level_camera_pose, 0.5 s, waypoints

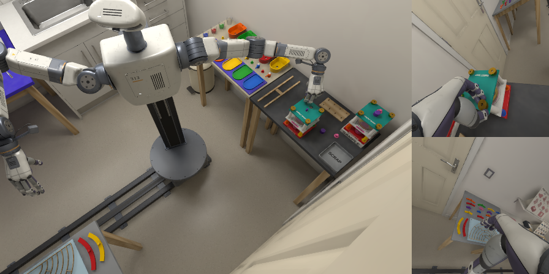R -674 872 312, 0 100 0, 30 0 -95, 96, tips 15 -12 123, 21 106 124, 4 106 125, -13 107 122, -28 104 102. L 468 1111 807, 0 100 0, 16 0 99, 18, tips 15 -29 124, 24 -62 125, 6 -63 125, -10 -42 56, -22 -42 51. Base. Camera 1276, -5 88 47, 100 6 0
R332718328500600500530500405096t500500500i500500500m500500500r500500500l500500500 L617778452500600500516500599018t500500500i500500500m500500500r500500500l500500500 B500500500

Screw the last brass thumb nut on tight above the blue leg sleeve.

L617778452500600500513500599004t499495499i499503499m500501500l501501500
